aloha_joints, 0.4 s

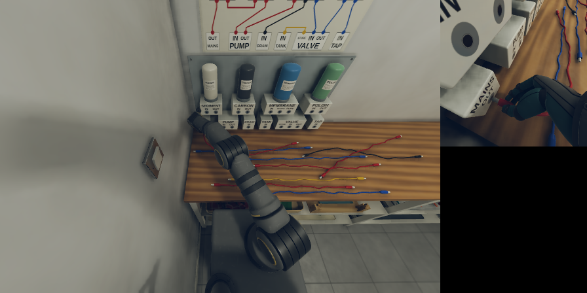R joints -30 65 0 50 152 -53 -27, 640 254 883, 52 41 -75, -3 -87 -50, 8, tips 16 28 104, 21 48 106, 6 50 105. Torso joints 571. Base. Head 0 52. Camera 15 160 1536, 61 0 -79, 0 -100 0
[-0.519, 1.134, 0.001, 0.875, 2.660, -0.917, -0.464, 0.10, 0.016, 0.028, 0.104, 0.021, 0.048, 0.106, 0.006, 0.050, 0.105, 0.571, 0.000, 0.000, 0.000, -0.001, 0.909]

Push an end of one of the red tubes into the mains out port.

[-0.488, 1.176, 0.062, 0.795, 2.612, -0.961, -0.472, 0.00, 0.017, 0.043, 0.099, 0.019, 0.041, 0.103, 0.005, 0.043, 0.102, 0.570, 0.000, 0.000, 0.000, -0.001, 0.909]
